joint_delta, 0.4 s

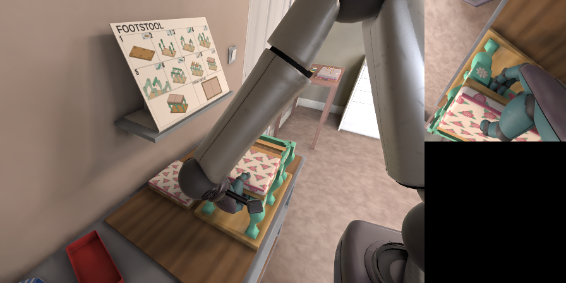R joints 22 37 26 117 -64 64 -27, 367 -168 236, -24 -95 -22, 5 21 -98, 52, tips 14 14 124, 24 81 126, 6 81 125, -10 41 61, -22 40 56. Torso joints 777. Base. Camera 302 255 659, 30 -78 -55, -93 -37 1

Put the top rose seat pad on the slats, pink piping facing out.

R488505504494507509507495t501504500i500497500m500497500r500499505l501499503 B500500500
